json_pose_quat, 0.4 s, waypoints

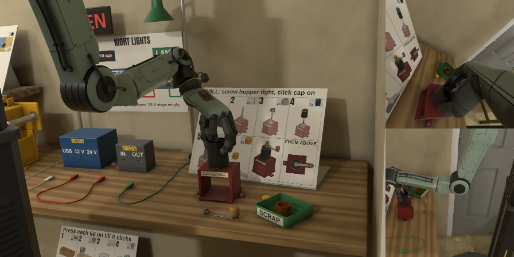R 515 -68 153, 0 0 -100, -15 -99 0, 52, tips 19 20 149, 30 91 150, 7 91 150, -13 52 68. Camera -367 -731 494, 74 63 -25, 63 -77 -8
{"arm": {"position": [0.515, -0.068, 0.153], "rotation": [0.000, 0.997, -0.073, -0.002], "gripper": 0.052, "thumb": [0.019, 0.020, 0.149], "index": [0.030, 0.091, 0.150], "middle": [0.007, 0.091, 0.150], "ring": [-0.013, 0.052, 0.068]}}

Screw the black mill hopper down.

{"arm": {"position": [0.516, -0.068, 0.152], "rotation": [0.001, 0.997, -0.073, -0.002], "gripper": 0.062, "thumb": [0.020, 0.013, 0.149], "index": [0.030, 0.097, 0.150], "middle": [0.007, 0.098, 0.150], "ring": [-0.013, 0.051, 0.070]}}
